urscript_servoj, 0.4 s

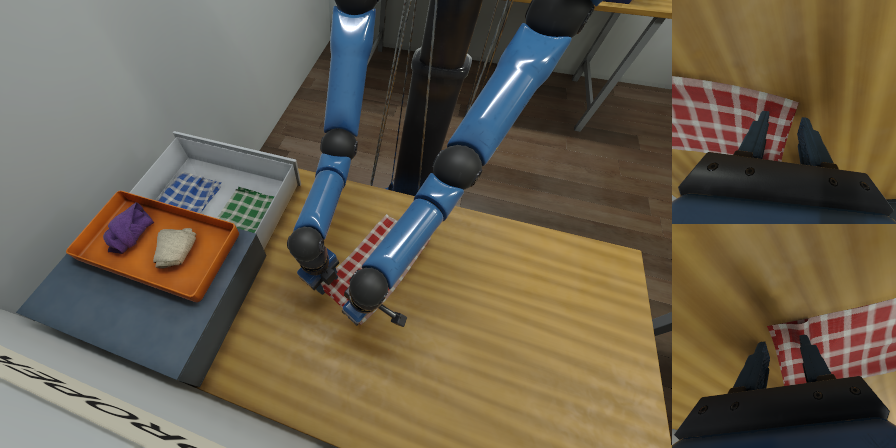R joints -7 32 68 7 -103 -59, 603 -119 44, -7 12 -99, -92 37 11, 44. L joints -19 52 31 6 -86 -93, 648 -8 45, -8 -9 -99, 93 -38 -4, 42. Torso joints 669. Base. Camera 909 60 885, -49 -22 -84, -35 94 -4
servoj([-0.1299, 0.5569, 1.1946, 0.1283, -1.8007, -1.0322]) # right
rq_move(136) # right
servoj([-0.3355, 0.9086, 0.5494, 0.1099, -1.5053, -1.6275]) # left
rq_move(142) # left
set_torso([0.669])
set_base([0.000, 0.000, 0.0000])

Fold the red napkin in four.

servoj([-0.1299, 0.5581, 1.2165, 0.1291, -1.8230, -1.0293]) # right
servoj([-0.3356, 0.8936, 0.6042, 0.1098, -1.5445, -1.6231]) # left
set_torso([0.647])
set_base([0.000, 0.000, -0.0002])
